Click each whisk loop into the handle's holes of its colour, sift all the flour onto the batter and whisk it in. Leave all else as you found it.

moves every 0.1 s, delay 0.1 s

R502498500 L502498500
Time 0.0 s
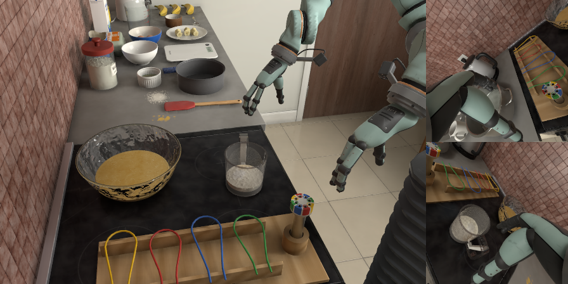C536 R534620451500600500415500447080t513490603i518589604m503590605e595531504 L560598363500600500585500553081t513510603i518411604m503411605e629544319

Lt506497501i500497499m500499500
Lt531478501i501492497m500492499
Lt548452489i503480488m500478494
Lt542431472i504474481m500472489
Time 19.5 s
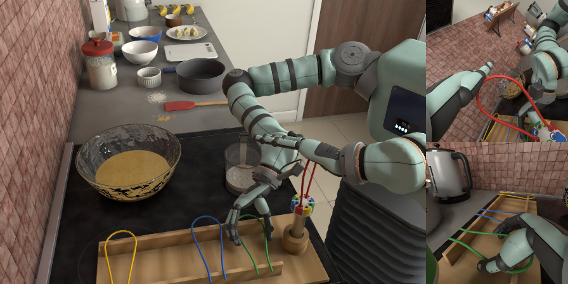C536 R522654376514570430402500480051t513507605i518571605m503571606e518623482 L537613378462589527574546451023t546412562i522382585m503370585e627618324

Rt500502500i500497500m500501499
hold
Rt500504500m500499500 L498511499t500501501
L497500499t502502501
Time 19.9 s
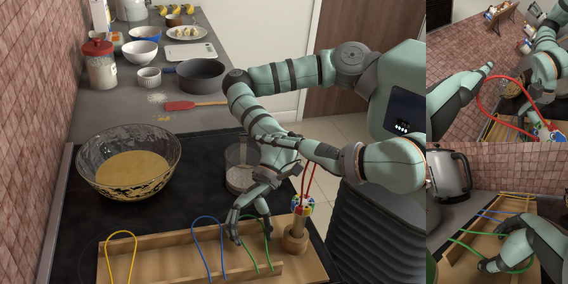C536 R522654375514570430402500480051t513506605i518570606m503570605e518623482 L537613378463589527574546451024t547413562i522382585m503370585e627618324

Rt501504500i499497500 L497489498t501501501
Ri499496500m500499500 L498482491
L500478480500499502500
L501482463499498502500t499499499
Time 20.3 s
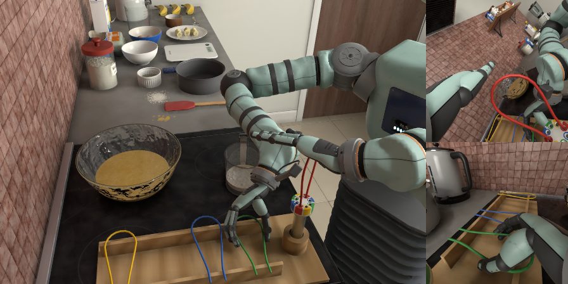C536 R521654375514570430402500480049t513507605i518570606m503569605e518623482 L535608374462589526574546451025t548414563i522382584m503370585e626616323

L501486447498498502500
L503489437
L508490435499499500500
L517489440
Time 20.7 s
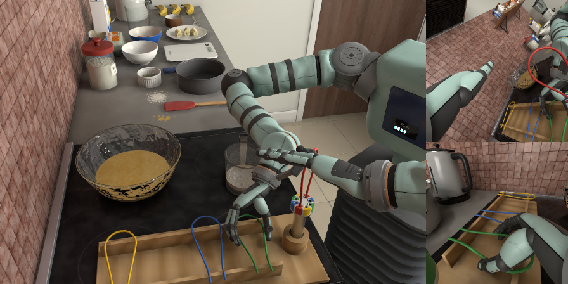C536 R521654375514570430402500480049t513507605i517570606m503568605e518622482 L536602350460588524574547451024t547413562i522382584m503370585e631613321

L527488449
L537487469501500500500
L543487489502501499500
L537490503
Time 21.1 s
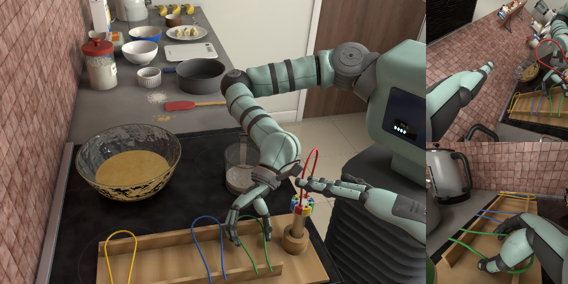C536 R521654375514570430402500480049t513507605i517570606m503568605e518622482 L549598332459588525574547452024t547413562i522382584m503370585e640611316

L526494510501502499500
L513497509
L504499505
Rt499504500
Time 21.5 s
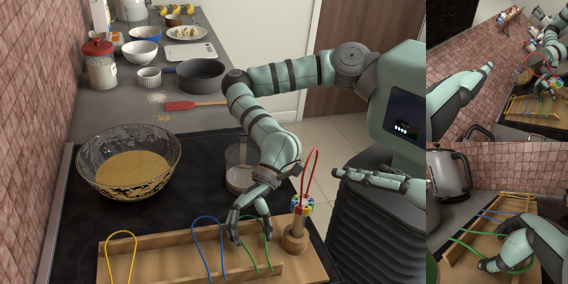C536 R521654375514570430402500480049t513507605i517570606m503568605e518623482 L558596334461588526573547451024t547413562i522382584m503370585e650610314

hold
hold
hold
hold
L501498502
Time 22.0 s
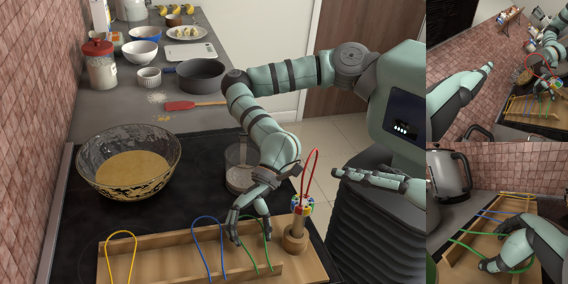C536 R521654375514570430402500480049t512507605i517570606m503568605e518623482 L558596334461588527573547451024t547413562i522382584m503370585e650610314

hold
hold
hold
R499485503
R497469506501498500500
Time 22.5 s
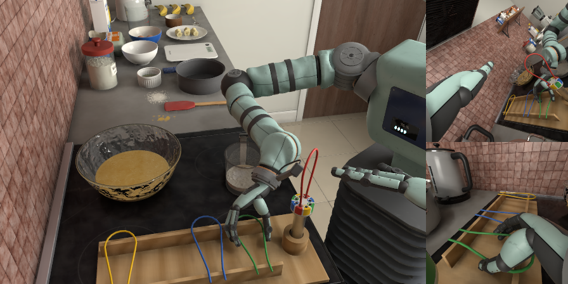C536 R521654375514570430402500480049t512507605i517570606m503568605e518623482 L558596335461588527573547451024t547413562i522382584m503370585e650610314

R492454512503494501500
R487444517506489503500
R486446519509484504500t502504500
R488451517511480505500
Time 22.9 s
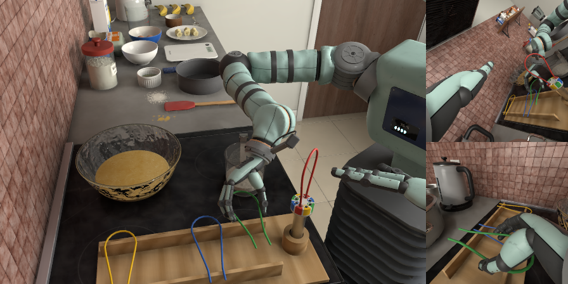C536 R518637380519574435404499471049t512507605i517570606m503568605e517609488 L558596334461588527573547451024t547413562i522382584m503370585e650610314

R490455515513476506500
R492458513514474508500
R495458511516470511500
R499457510517466513500
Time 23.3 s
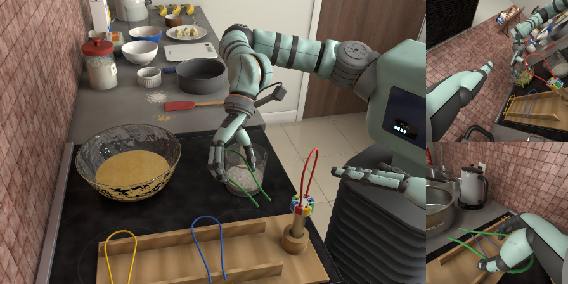C536 R513617387529586459419499441049t513508605i517570606m503568605e518594493 L558596335461588527573547451024t547413562i522382584m503370585e650610314

R503457508516463516500
R507459506514462519500
R511462504511461521500
R515464502508461522500t499503500
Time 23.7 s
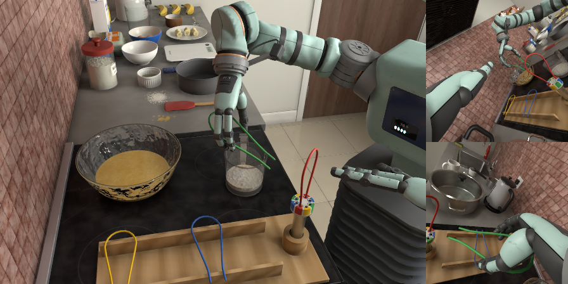C536 R513600392519598495461502408049t513508605i517570606m503568605e519585484 L558596335461588527573547451024t547413562i522382584m503370585e650610314

R519467499504461523500
R522469497500461523500
R526472495495462523500
R529474492490462522500
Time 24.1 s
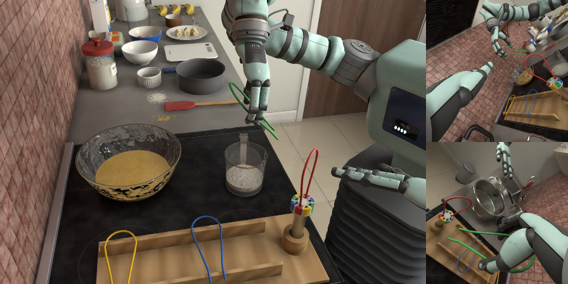C536 R519585391484599502518505402049t512508605i517570606m503568605e521579474 L558596334461588527573547451024t547413562i522382584m503370585e650610314

R533478489485463521500
R536482486482465519500
R538488483480469515500
R535496482481474512500
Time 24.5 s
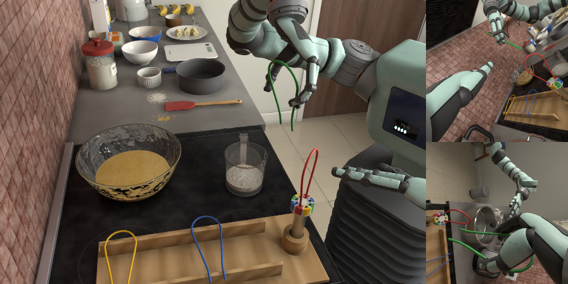C536 R533575385461586467567502426049t512508605i517570606m503568605e521582469 L558596335461588527573547451024t547413562i522382584m503370585e650610314

R524510487487484507500
R513524494493493502500
R505536499497497500500
R501543501
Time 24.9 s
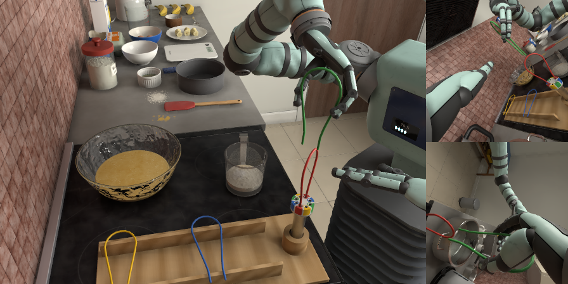C536 R543579378463572440584498445049t512508605i517570606m503568605e519594465 L558596334461588527573547451024t547413562i522382584m503370585e650610314

R500546502500500500500
R501545501e500538506
R502537501
R501527501
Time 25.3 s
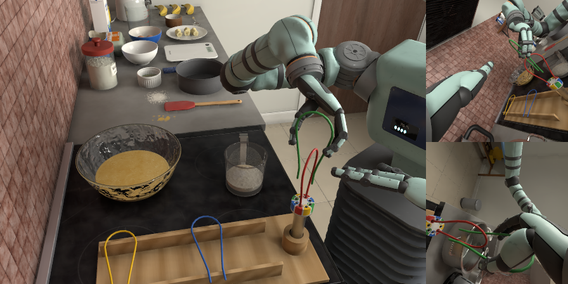C536 R544599378464571439584497446049t512508605i517570606m503568605e517610469 L558596335461588527573547451024t547413562i522382584m503370585e650610314

R501514501
R501504501
hold
hold
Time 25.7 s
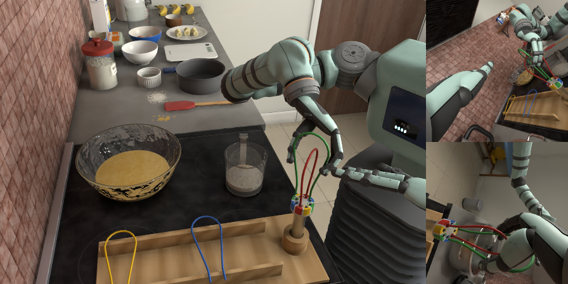C536 R544607378464571439584497446049t512508605i517570606m503568605e518616470 L558596334461588527573547451024t547413562i522382584m503370585e650610314

R502504501501500500500
R504509501
R503511501
R501511501500501500500
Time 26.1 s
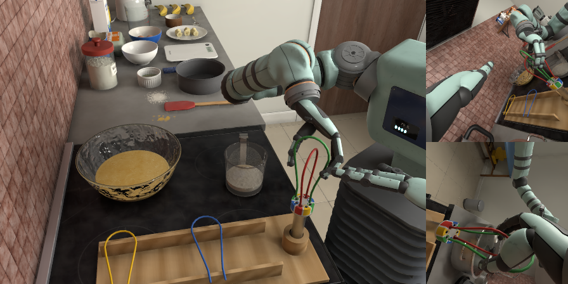C536 R544609378464572440584498446049t512508605i517570606m503568605e518617470 L558596334461588527573547451024t547413562i522382584m503370585e650610314

R501507501500508500500
R502503501500516500500t501503500
R504501501501524501500e499488493
R504500500501530501500e500481485
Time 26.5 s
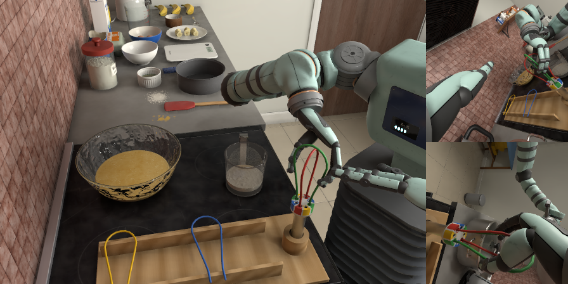C536 R544613378457572445577497436049t512508605i517570606m503568605e518618471 L558596335461588527573547451024t547413562i522382584m503370585e650610314

R504498499500533500500e501474479
R503497498500533500500e503470475
R502498499499529500500
R502498500499522500500
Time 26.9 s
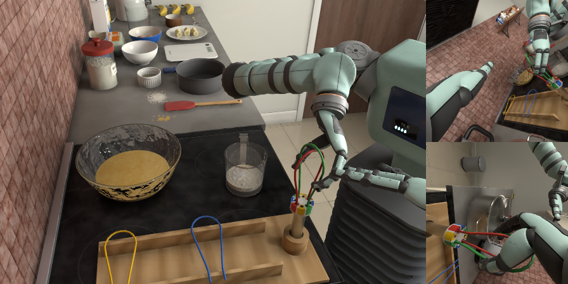C536 R545614378436572472539499408049t512507605i517570606m503568605e519607463 L558596334461588527573547451024t547413562i522382584m503370585e650610314

R501498501500513500500
hold
hold
hold
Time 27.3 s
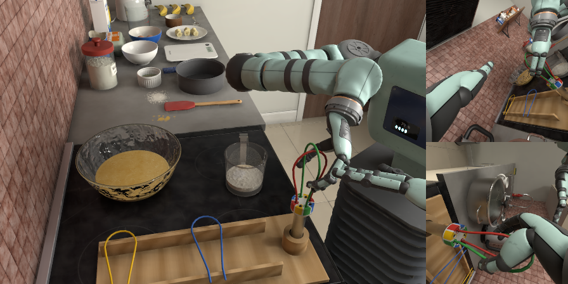C536 R545613378431571486519499402049t513507605i517570606m503568605e520600457 L558596334461588527573547451024t547413562i522382584m503370585e650610314

hold
Ri500497500
Rt500501500i500499500
Rt500499500i500501500m500501500
Rt500498500i500501500m500502500
Rt500498500i500502500m500503500
Rt500497500i500503500m500503500
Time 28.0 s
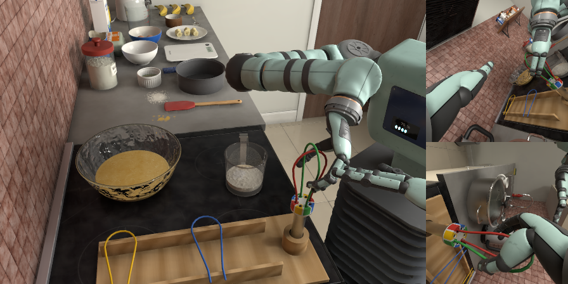C536 R545613378431571486519499402052t512506605i517571606m503570605e520600457 L558596334461588527573547451024t547413562i522382584m503370585e650610314

Rt500495500i500506500m500507500
Rt500494500i500507500m500509500
hold
hold
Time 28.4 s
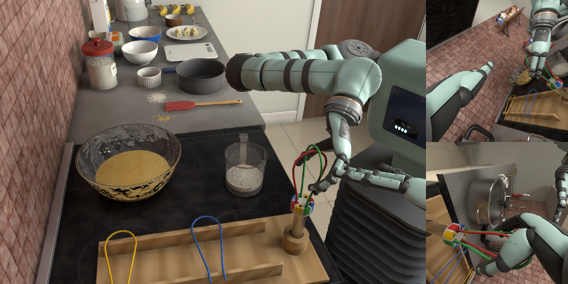C536 R545613378431571486519499402065t512500605i518578606m503578605e520600457 L558596334461588527573547451024t547413562i522382584m503370585e650610314

R502497502t500498500i500502500m500502500
R510489503
R517481505500501499500
R516475503501504495500
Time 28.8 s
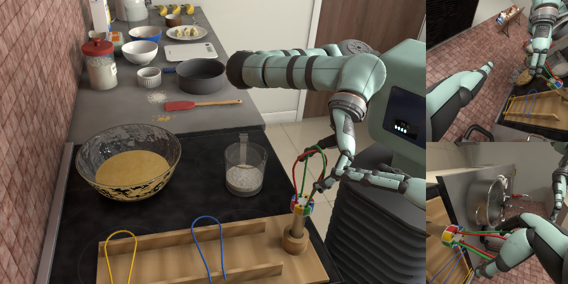C536 R547611379432571486519498402070t512498605i518581606m503580605e521598456 L558596334461588527573547451024t547413562i522382584m503370585e650610314

R508472500504509490500
R486468495507516482500
R463465489510522476500 L499499503
R445470486508526474500e508485491 L494502512
